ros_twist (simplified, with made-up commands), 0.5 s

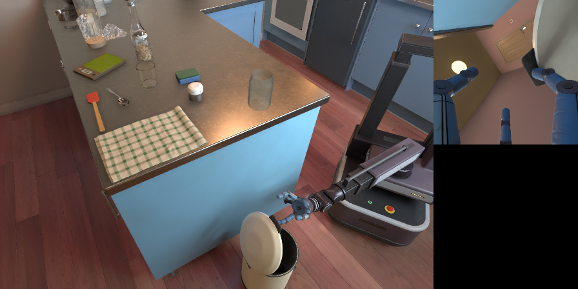R 720 -426 626, 77 -49 42, 64 62 -45, 103, tips 0 -60 147, 50 29 146, -52 30 147. Camera 1318 -378 1552, -61 -35 -71, -47 88 -3

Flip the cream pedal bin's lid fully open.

twist: {linear: {x: 0.133, y: -0.109, z: 0.037}, angular: {x: -0.10, y: -0.14, z: -0.02}}
gripper: {position: 0.103}
thumb: {thumb_x: 0.000, thumb_y: 0.000, thumb_z: 0.000}
index: {index_x: 0.002, index_y: 0.001, index_z: 0.002}
middle: {middle_x: 0.000, middle_y: 0.000, middle_z: 0.000}
